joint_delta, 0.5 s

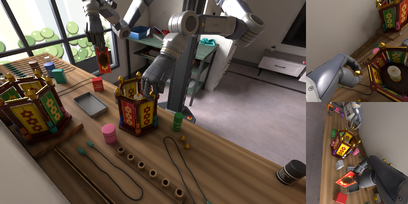R joints 42 46 -34 90 55 -97 -34, 529 -245 1052, 0 0 -100, 70 71 0, 0, tips 15 39 123, 23 50 125, 6 51 125, -10 43 56, -22 42 51. L joints 23 71 -72 61 50 -61 25, 680 116 1009, -1 0 -100, -98 21 1, 11, tips 15 -32 124, 23 -58 125, 6 -58 125, -10 -43 55, -22 -42 51. Torso joints 666. Base. Camera 1035 294 1307, -69 -34 -64, -47 88 4

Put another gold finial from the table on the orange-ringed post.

R500500500501500500500500t508549464i490467477m497472478r500500500l501499501 L394522515405474509544489t500491498i499504499m500505498r500500500l501501500 B500500500
